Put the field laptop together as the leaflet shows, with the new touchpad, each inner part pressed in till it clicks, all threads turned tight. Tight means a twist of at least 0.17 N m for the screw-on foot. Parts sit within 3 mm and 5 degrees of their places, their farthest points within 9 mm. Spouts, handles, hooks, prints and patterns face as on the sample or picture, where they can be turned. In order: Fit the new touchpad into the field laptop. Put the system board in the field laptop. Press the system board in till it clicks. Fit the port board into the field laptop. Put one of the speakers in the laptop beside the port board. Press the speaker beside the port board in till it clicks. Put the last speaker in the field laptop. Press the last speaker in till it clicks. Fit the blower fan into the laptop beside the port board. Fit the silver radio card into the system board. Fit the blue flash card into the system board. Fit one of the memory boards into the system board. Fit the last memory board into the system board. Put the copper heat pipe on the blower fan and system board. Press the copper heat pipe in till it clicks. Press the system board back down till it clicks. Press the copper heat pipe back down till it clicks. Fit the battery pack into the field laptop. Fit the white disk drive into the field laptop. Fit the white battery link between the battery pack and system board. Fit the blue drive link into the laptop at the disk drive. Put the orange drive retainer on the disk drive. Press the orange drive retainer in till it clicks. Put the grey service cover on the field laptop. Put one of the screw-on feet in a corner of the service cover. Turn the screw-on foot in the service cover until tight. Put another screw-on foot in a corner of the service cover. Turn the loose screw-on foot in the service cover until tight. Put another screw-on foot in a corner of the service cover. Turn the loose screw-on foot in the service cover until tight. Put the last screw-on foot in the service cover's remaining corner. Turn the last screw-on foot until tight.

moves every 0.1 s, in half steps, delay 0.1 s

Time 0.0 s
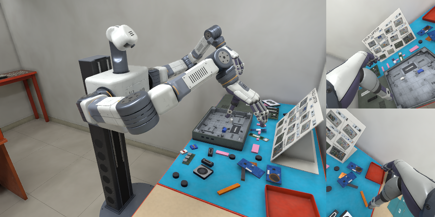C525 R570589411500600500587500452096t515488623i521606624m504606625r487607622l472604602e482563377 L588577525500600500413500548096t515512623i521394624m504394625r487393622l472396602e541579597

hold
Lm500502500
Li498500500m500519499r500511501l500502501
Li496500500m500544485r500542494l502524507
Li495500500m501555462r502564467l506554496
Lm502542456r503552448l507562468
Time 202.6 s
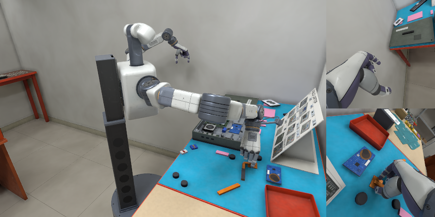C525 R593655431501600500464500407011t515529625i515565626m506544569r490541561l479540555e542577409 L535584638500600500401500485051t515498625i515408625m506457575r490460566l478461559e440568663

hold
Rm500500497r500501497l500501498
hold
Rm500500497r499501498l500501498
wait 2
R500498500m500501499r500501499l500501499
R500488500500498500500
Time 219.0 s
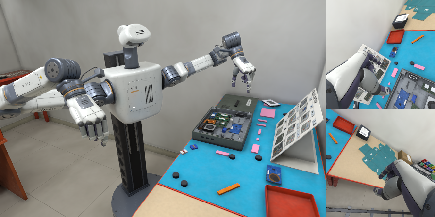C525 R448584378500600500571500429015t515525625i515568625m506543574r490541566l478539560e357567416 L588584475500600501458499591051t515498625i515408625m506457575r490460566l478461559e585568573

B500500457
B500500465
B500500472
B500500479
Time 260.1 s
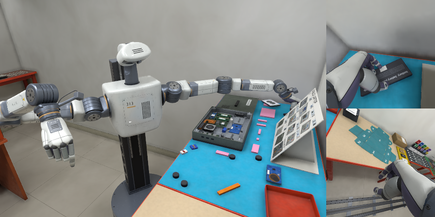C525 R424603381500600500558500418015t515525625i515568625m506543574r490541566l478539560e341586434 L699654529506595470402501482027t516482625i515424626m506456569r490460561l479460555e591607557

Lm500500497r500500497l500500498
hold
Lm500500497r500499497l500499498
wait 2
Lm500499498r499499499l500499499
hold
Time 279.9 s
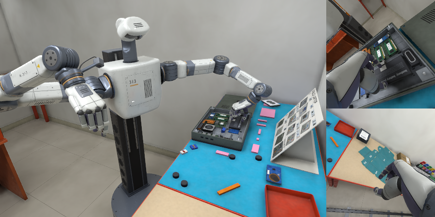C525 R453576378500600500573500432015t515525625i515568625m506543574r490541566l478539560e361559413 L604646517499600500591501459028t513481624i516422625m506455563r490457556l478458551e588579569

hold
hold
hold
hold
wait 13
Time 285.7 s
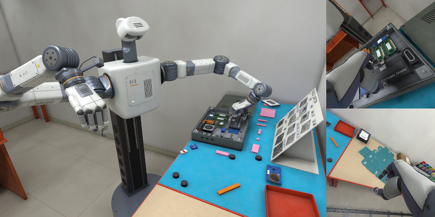C525 R453576378500600500573500432015t515525625i515568625m506543574r490541566l478539560e361559413 L604646517499600500591501459027t513479623i516420625m506455563r490457556l478458551e588579569

L507514501t502507501i499500500m500501510r500502505
L507508501t502509501
L505498502t502510501i499501500r500500502l500500502
L505480502t503511501r500500502l500500502
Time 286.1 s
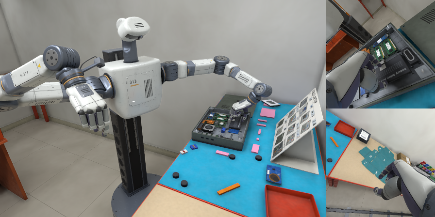C525 R453576378500600500573500432015t515525625i515568625m506543574r490541566l478539560e361559413 L604646517499600500591501459027t513480624i515419626m506456573r490459562l479461557e588579570

L503458501t501504500i500503500r500500502
L500448500t500499500r500500502
L497452499r500500502l501500501
L500472500i500499500
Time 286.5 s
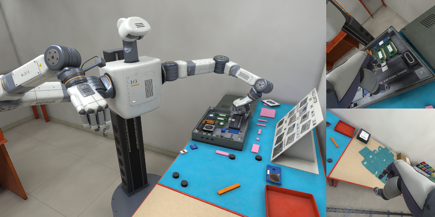C525 R454576378500600500573500432015t515525625i515568625m506543574r490541566l478539560e361559413 L605640517500600500591500459035t516489625i515421626m506456574r490459564l478461559e588577571

hold
L500500500
hold
hold
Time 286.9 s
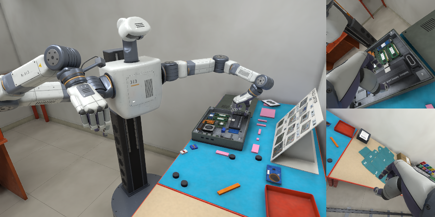C525 R454576378500600500573500432015t515525625i515568625m506543574r490541566l478539560e361559413 L605636517500600500591500460034t515487625i515420626m506456574r490459566l479461559e587577572

L496482491500482500500t499506500i500494500
Re500502500 L494462481500462500500e497488508
L488438468500438500500t500505500e492484517
L482422460500422500500
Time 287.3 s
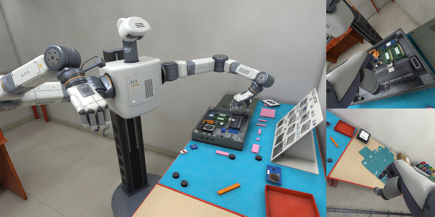C525 R454576378500600500573500432015t515525625i515568625m506543574r490541566l478539560e361559413 L604632515500600500597500474041t515492625i515415626m506456574r490459566l479461559e587576572

L479416452500412500500
L479416452500408500500
L479418452501406502500
L480420454501408502500
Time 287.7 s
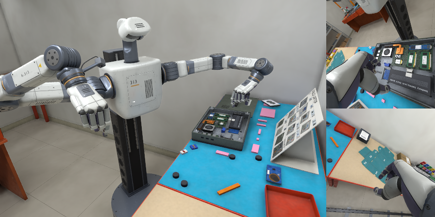C525 R454576378500600500573500432015t515525625i515568625m506543574r490541566l478539560e361559413 L600614505501600500592499539042t515493625i515414626m506456574r490459566l479461559e584574579

L479420452500406500500
L479422452500408500500
L479422452498408501500
L479424452498408501500
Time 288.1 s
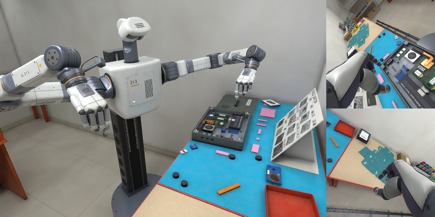C525 R454576378500600500573500432015t515525625i515568625m506543574r490541566l478539560e361559413 L596600497500600501559499580042t515493625i515414626m506456574r490459566l479461559e582574584

L479426452500408500500
L479428452501406502500
L479430452501408502500
L479434452498410501500e516464462
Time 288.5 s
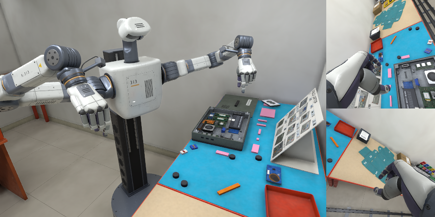C525 R454576378500600500573500432015t515525625i515568625m506543574r490541566l478539560e361559413 L592584486500600501495499600042t515493625i515414626m506456574r490459566l479461559e582572583

L482446460498424501500
L487462471498442501500
L494482485501468502500
L499494494500486500500
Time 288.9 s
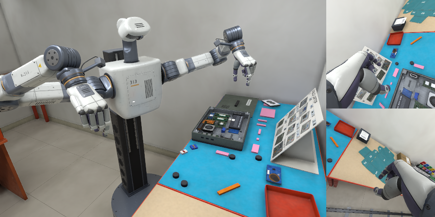C525 R453576378500600500573500432015t515525625i515568625m506543574r490541566l478539560e361559413 L589576480500600500456500590042t515493625i515414626m506456574r490459566l479461559e585566576

hold
hold
hold
R500504500 L500504500
R500514500e500514500 L500516500e498512501
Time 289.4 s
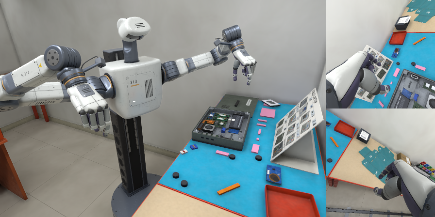C525 R454576378500600500573500432015t515525625i515568625m506543574r490541566l478539560e361559413 L590576480500600500455500589042t515493625i515414626m506456574r490459566l479461559e585566576

R500530500e500532500 L500532500e500530500
R500546500e500546500 L500546500e500544500
R500558500e498552501 L500556500e499550503
R500558500e498552501 L500558500e499550503
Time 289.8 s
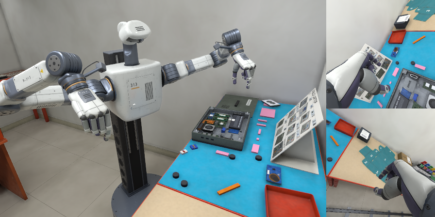C525 R454582378500600500573500432015t515525625i515568625m506543574r490541566l478539560e361566413 L590583480500600500455500589042t515493625i515414626m506456574r490459566l479461559e585573576

R500550500e500548500 L500550500e501548502
R500540500e500542500 L500542500e501542497
R500540500e500542500 L500540500e499540498
R500546500e500546500 L500544500e500544500
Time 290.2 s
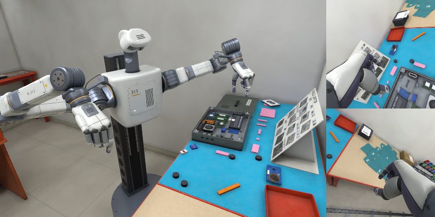C525 R454592378500600500573500432015t515525625i515568625m506543574r490541566l478539560e361575413 L590593480500600500455500589042t515493625i515414626m506456574r490459566l479461559e585582576

R500546500e500546500 L500544500e500546500
R500546500e500546500 L500546500e500546500
R500540500e502542499 L500540500e501544497
R500530500e502536499 L500530500e502538495
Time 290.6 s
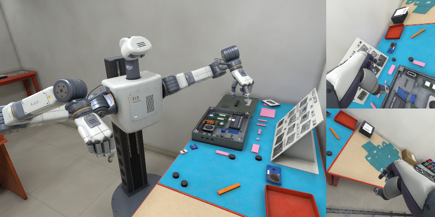C525 R454601378500600500573500432015t515525625i515568625m506543574r490541566l478539560e361584413 L590601480500600500455500589042t515493625i515414626m506456574r490459566l479461559e585590576

hold
hold
hold
hold
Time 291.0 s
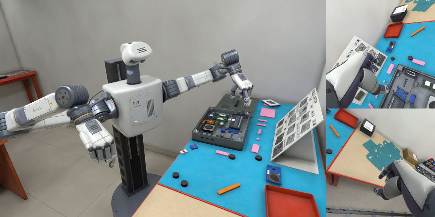C525 R454603378500600500573500432015t515525625i515568625m506543574r490541566l478539560e361586413 L590604480500600500455500589042t515493625i515414626m506456574r490459566l479461559e585593576

hold
L521494513500496500500
L545486528500492500500
L576480550500484500500
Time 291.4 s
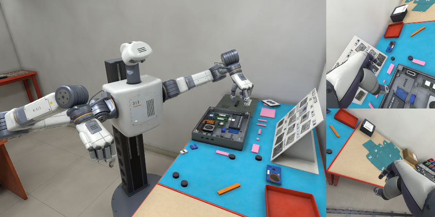C525 R454603378500600500573500432015t515525625i515568625m506543574r490541566l478539560e361586413 L592603481500600500453500588042t515493625i515414626m506456574r490459566l479461559e584594577

L598482564500480500500
L611486574500476500500
L612492577500476500500
L612494577500474500500
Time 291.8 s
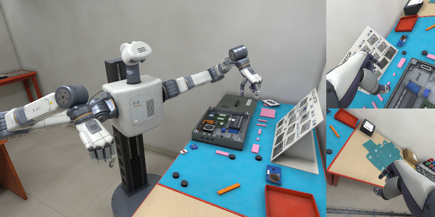C525 R454603378500600500573500432015t515525625i515568625m506543574r490541566l478539560e361586413 L610600494499600499442500581042t515493625i515414626m506456574r490459566l479461559e582597582

L611498580502474499500
L610500581502472499500
L606502582502472499500
L605504585502472499500
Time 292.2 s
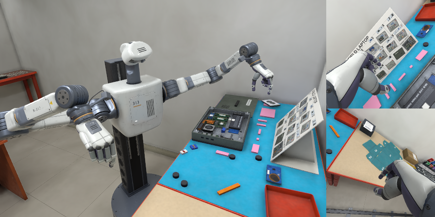C525 R454603378500600500573500432015t515525625i515568625m506543574r490541566l478539560e361586413 L629599507499600500430500572042t515493625i515414626m506456574r490459566l479461559e581598584

L604506588501472497500
L600508589499470498500
L597510591499468498500
L595512594502468499500
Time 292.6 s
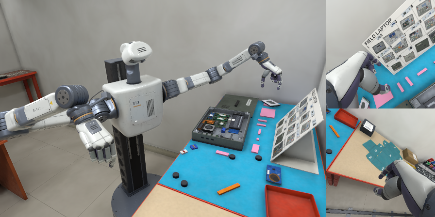C525 R454603378500600500573500432015t515525625i515568625m506543574r490541566l478539560e361586413 L649600524499600500418499557042t515493625i515414626m506456574r490459566l479461559e581599585

L594514594502468499500
Re500502500 L590516600502466499500e505486487
L584518603501464497500e505482487
L580520607501462497500
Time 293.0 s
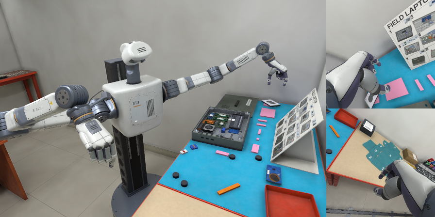C525 R454603378500600500573500432015t515525625i515568625m506543574r490541566l478539560e361587413 L666603543498600500408498538042t515493625i515414626m506456574r490459566l479461559e582597582

L575524611501460497500
L567530613501458497500
L558534612501460497500
L544534601502464499500
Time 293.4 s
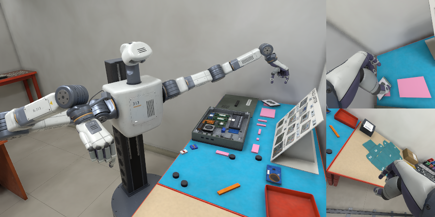C525 R454603378500600500573500432015t515525625i515568625m506543574r490541566l478539560e361587413 L682609567499600499400499510042t515493625i515414626m506456574r490459566l479461559e584593577

L532532584502470499500
L525532572501472497500
L519534564501476497500
L511540556502478499500
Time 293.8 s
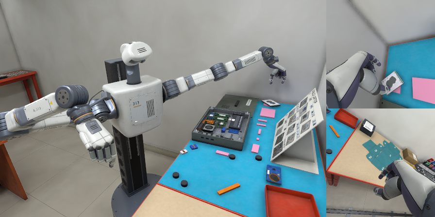C525 R454603378500600500573500432015t515525625i515568625m506543574r490541566l478539560e361587413 L688615584499600499401499490042t515493625i515414626m506456574r490459566l479461559e587589569

L505532537502486499500
hold
hold
hold
